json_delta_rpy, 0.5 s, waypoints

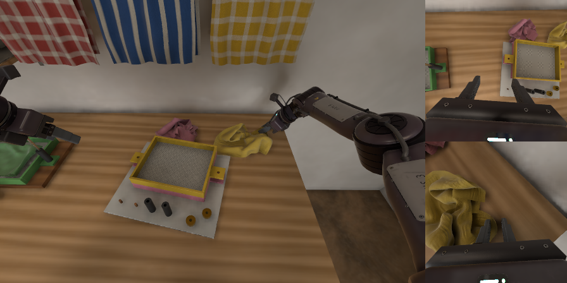R 742 -225 21, 31 45 -84, 83 -56 0, 23. L 466 384 254, 42 -17 -89, -23 -97 8, 69. Base. Head 0 47. Camera 136 1 595, 68 0 -73, 0 -100 0

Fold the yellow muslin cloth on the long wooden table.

{"right": {"position": {"x": -0.4, "y": 0.3, "z": 0.7}, "rotation": {"roll": -0.1, "pitch": 0.1, "yaw": 0.0}, "grip": 0.12}, "left": {"position": {"x": -0.2, "y": -0.1, "z": 0.1}, "rotation": {"roll": 0.1, "pitch": 0.0, "yaw": 0.0}}, "base": {"forward": 0.0, "left": 0.2, "turn_left": 0.0}}
